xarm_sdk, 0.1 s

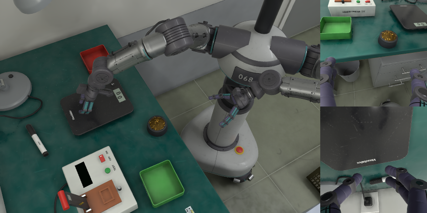R 350 -496 78, 29 -44 -85, 84 55 0, 27, tips 0 -19 96, 8 19 96, -8 19 96. L 269 -79 119, 43 -72 -54, -86 -51 0, 83, tips 0 50 96, 8 -49 97, -8 -49 97. Camera 763 -118 844, -53 -15 -84, -28 96 1
right.set_servo_cartesian([349.6, -496.1, 77.6, -179.9, 31.9, 123.2])
right.set_gripper_position(275)
right.move_thumb(0.0, -19.4, 95.9)
right.move_index(7.6, 18.8, 96.4)
right.move_middle(-7.6, 18.8, 96.4)
left.set_servo_cartesian([269.4, -78.9, 119.3, 179.7, -57.1, -59.1])
left.set_gripper_position(850)
left.move_thumb(0.0, 50.0, 96.0)
left.move_index(7.6, -49.3, 96.7)
left.move_middle(-7.6, -49.3, 96.7)

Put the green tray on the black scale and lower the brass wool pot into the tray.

right.set_servo_cartesian([371.9, -545.9, 69.2, -180.0, 31.9, 123.6])
right.set_gripper_position(278)
right.move_thumb(0.0, -19.9, 95.5)
right.move_index(7.6, 18.9, 96.4)
right.move_middle(-7.6, 18.9, 96.4)
left.set_servo_cartesian([269.5, -79.1, 119.0, 179.7, -57.1, -59.1])
